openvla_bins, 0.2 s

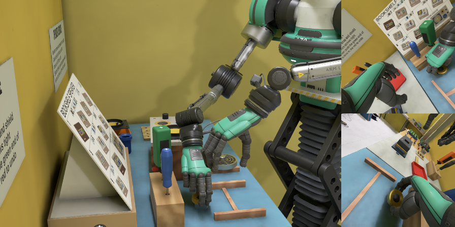R 85 228 1140, 1 96 29, 14 29 -95, 46, tips 14 16 124, 24 76 125, 6 77 125, -10 42 58, -22 41 53. L 130 112 945, 2 95 30, 99 -5 9, 56, tips 15 -11 124, 21 -82 125, 4 -82 125, -13 -83 122, -28 -84 109. Base. Camera 593, -2 -95 -30

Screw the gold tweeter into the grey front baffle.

128 128 128 128 128 128 79 129 137 126 127 124 127 127 124 127 128 128 128 128 128 128 128 128 128 128 128 128 148 128 128 128 128 128 128 128 128 128 128 128 128 128 128 128 128 128 128
